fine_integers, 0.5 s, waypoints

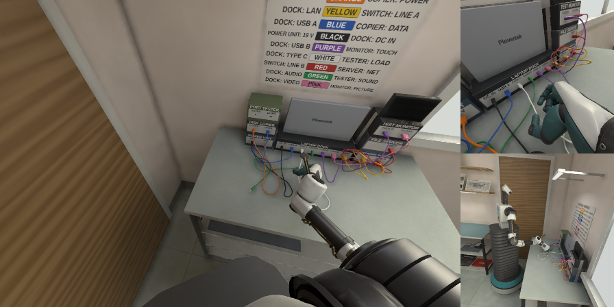R 419 -506 863, 71 0 -70, -1 -100 0, 10, tips 17 29 106, 17 66 108, 6 43 74, -10 40 66, -21 39 59. Base. Head -21 47. Camera 73 -36 1498, 63 -25 -74, -37 -93 0
41876,-50567,86259,-28949,150,-12178,1050,1698,2896,10630,1738,6559,10780,631,4332,7428,-976,4037,6586,-2143,3862,5941,0,0,0,-3750,8127

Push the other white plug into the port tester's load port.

41346,-50191,86675,-28969,110,-12238,1060,1704,2888,10631,1705,6537,10765,629,4344,7451,-978,4041,6602,-2122,3862,5943,14,-11,-3,-3765,8127
